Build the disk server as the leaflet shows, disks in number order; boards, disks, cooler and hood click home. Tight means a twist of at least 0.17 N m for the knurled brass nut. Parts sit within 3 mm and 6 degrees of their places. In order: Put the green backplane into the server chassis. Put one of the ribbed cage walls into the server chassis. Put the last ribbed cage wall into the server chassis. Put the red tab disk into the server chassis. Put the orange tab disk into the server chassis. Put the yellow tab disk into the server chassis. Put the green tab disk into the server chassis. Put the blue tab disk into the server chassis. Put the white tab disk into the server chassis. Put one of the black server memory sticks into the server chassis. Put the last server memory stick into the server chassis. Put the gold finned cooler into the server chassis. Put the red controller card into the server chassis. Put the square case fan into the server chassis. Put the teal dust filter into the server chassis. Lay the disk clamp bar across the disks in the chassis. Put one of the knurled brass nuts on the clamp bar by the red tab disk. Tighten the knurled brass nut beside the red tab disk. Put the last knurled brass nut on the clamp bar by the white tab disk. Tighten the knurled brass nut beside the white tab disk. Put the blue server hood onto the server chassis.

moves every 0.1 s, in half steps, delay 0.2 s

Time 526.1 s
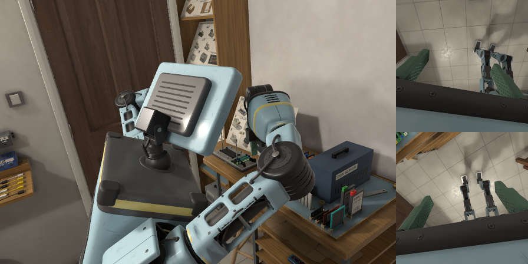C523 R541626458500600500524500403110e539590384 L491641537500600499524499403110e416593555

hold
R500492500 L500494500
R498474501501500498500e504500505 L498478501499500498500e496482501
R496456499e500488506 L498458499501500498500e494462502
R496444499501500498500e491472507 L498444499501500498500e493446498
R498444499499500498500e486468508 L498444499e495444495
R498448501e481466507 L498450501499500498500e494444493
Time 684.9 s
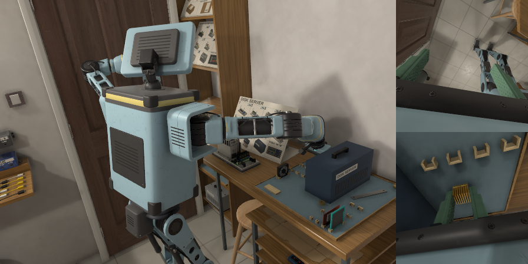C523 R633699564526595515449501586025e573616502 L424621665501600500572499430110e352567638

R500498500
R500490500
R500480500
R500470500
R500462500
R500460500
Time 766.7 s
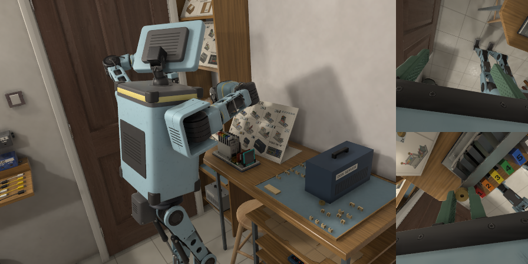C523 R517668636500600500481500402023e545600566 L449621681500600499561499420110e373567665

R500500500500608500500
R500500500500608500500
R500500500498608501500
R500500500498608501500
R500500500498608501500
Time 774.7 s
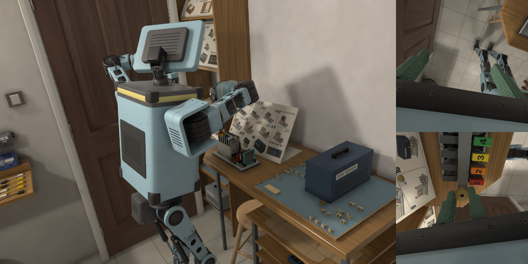C523 R517668636500600500418500442022e544598566 L449621681501600499561499420110e373567666

R502500499500606500500e493480504
R502500499499606498500
R502500499498606501500
R502500499498606501500
R502500499498606499500
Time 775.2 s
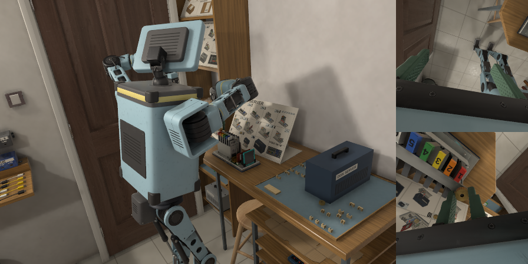C523 R517668636500600501407499538022e543594566 L449621681501600499561499420110e373567665

R502500499498606499500
R502500499498606499500
R502500499498606499500
R502500499498608499500
R502500499498608499500
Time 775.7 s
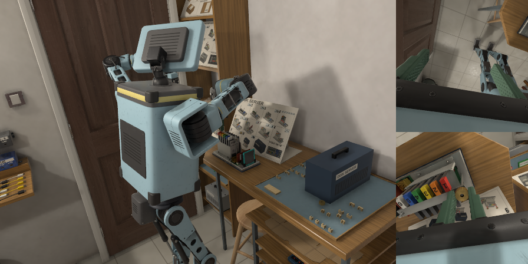C523 R517668636499600500482500598022e541590567 L449621681501600499561499420110e373567665

R502500499498606499500
R502500499498598499500
R502500499500562500500
R502500499500522500500
hold
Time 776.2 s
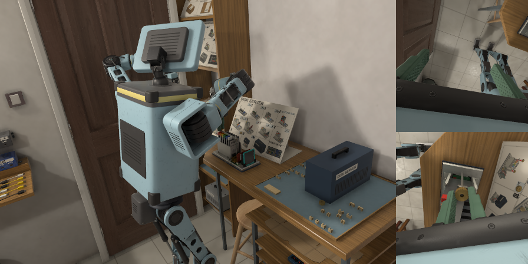C523 R517668636500600500569500572022e539586567 L449621681501600499561499420110e373567665

hold
R502500499500500500510
R502500499500500500508
hold
hold
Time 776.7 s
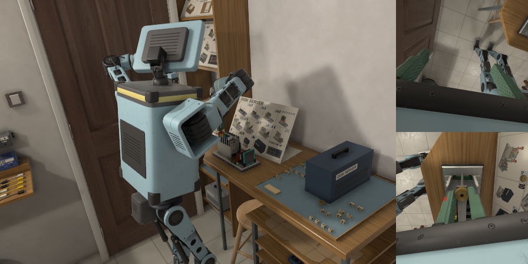C523 R517668636499600501572500569030e539586567 L449621681501600499561499420110e373567665

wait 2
R498500501500476500500
R500500500500432500500
R500500500500402500500
R500500500500394500500
R498500501502394499500
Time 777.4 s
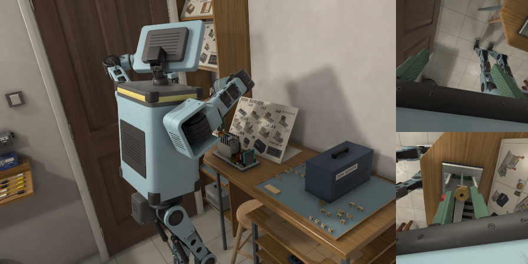C523 R517668636499600500546500589030e540588567 L449621681501600499561499420110e373567665

R500502500502394499500e506510498
R500500500500394500500
R500500500500394500500
R500500500502394501500
R500500500502394501500
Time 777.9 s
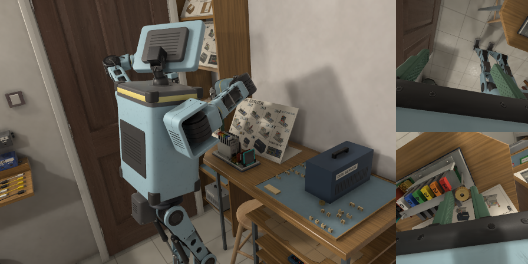C523 R517668636500600500449500586030e542592567 L449621681501600499561499420110e373567665

R500500500500394500500
R500500500500394500500
R499500502502394499500
R500500500502394499500
R500500500502394499500
